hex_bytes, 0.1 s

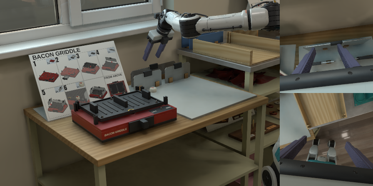R 633 241 2039, 0 100 0, 98 0 21, 128. L 38 538 2098, -33 84 43, 79 0 61, 72. Base. Camera 698, -1 33 94, 100 4 0

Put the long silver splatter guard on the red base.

80080080080080080000083B89786580381C8026FE800800800
